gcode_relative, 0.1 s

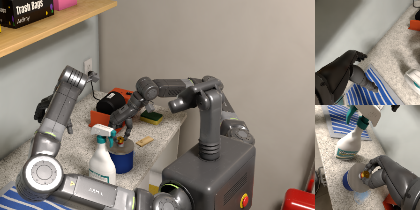R 451 -57 1015, 0 0 -100, 55 83 0, 19, tips 15 31 124, 23 65 125, 5 63 126, -10 40 61, -21 40 55. L 496 191 1170, 0 0 -100, -100 0 0, 96, tips 15 12 123, 21 -106 124, 4 -106 125, -13 -107 122, -28 -104 102. Base. Camera -387 833 1831, 53 -70 -48, -78 -62 5

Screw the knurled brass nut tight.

T1 G91 G1 X0.8 Y0.1 Z0.1 A0.1 B-0.1 C-10.4 S3.7
